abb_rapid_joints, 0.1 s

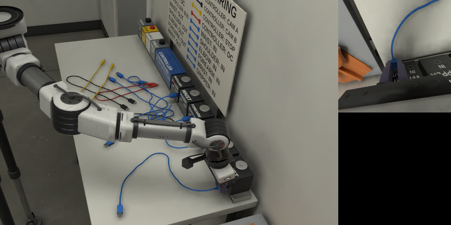R joints 72 89 -96 56 97 -72 -17, 771 -460 853, 22 1 -97, -1 100 0, 15. Torso joints 638. Base. Camera 364 -1056 1696, 28 72 -64, 95 -31 6
MoveAbsJ [71.5,88.7,-96.4,55.7,96.5,-71.7,-17.5], vmax, fine, tool0;
g_MoveTo 14.8;
Set_torso [638.2];
Set_base [0.0,0.0,0.0];

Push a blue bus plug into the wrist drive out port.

MoveAbsJ [69.1,88.3,-96.0,52.3,96.3,-71.5,-18.3], vmax, fine, tool0;
g_MoveTo 0.0;
Set_base [0.1,-0.1,0.0];
